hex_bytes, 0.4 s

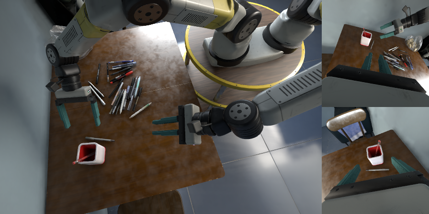R -328 602 190, 5 71 -70, -100 0 -6, 110. L -28 517 147, -81 57 9, 1 -15 99, 24. Camera 1518, -3 92 39, 100 3 0

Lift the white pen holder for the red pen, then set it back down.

done
